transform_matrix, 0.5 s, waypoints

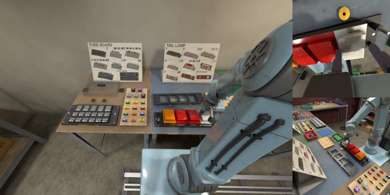R 334 -127 77, 0 1 -100, 0 -100 -1, 63. Base. Camera 18 186 576, 66 1 -76, 2 -100 0
matrix: 1.000 0.000 -0.002 0.334 0.000 -1.000 0.008 -0.127 -0.002 -0.008 -1.000 0.077; gripper: 0.063
base: 0.000 0.000 0.000

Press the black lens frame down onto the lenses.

matrix: 1.000 -0.011 -0.007 0.398 -0.011 -1.000 0.008 -0.085 -0.007 -0.008 -1.000 0.110; gripper: 0.024
